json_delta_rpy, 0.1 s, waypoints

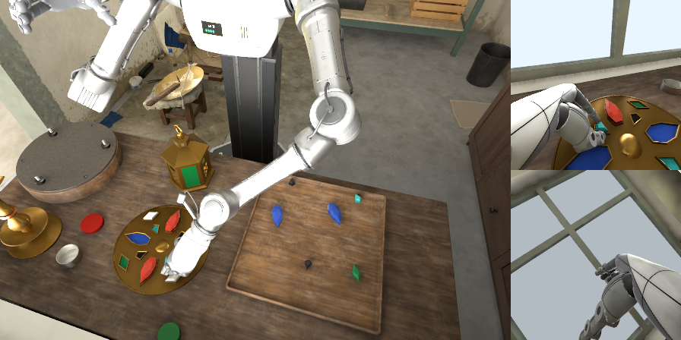R 594 -77 590, 73 67 -13, 67 -69 28, 104, tips 9 -10 133, 25 112 135, 7 113 135, -11 113 131. L 748 28 21, -1 -53 -85, -100 1 1, 10, tips 16 -32 134, 17 -68 135, 7 -48 69, -11 -46 62. Base. Camera 995 356 806, -60 -19 -77, -28 96 -2

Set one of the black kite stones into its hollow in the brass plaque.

{"right": {"position": {"x": 0.1, "y": -0.3, "z": -0.1}}, "left": {"position": {"x": 0.4, "y": -0.5, "z": 2.9}, "thumb": {"thumb_x": 0.2, "thumb_y": -0.5, "thumb_z": 0.1}, "index": {"index_x": -1.0, "index_y": -1.6, "index_z": 0.0}, "middle": {"middle_x": 0.0, "middle_y": 1.5, "middle_z": 3.5}, "ring": {"ring_x": 0.0, "ring_y": 1.0, "ring_z": 4.0}}}
